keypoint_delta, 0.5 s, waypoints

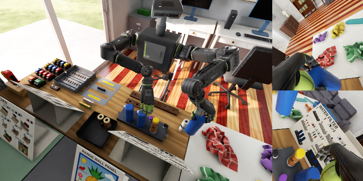R 107 660 493, -1 100 1, 6 1 -100, 58, tips 15 10 124, 21 83 126, 4 83 125, -12 84 122, -28 86 109. L 340 564 358, -1 100 1, -99 -1 11, 51, tips 15 -14 124, 21 -79 125, 4 -80 125, -12 -73 121, -28 -76 109. Base. Camera 891, 4 72 69, 100 -5 0

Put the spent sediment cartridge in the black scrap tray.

R558565460494500502506499494t500500500i500500500m500500500r500500500l500500500 L545504479516499497486499500t502461489i499522495m501513497r500503499l500500500 B500500500
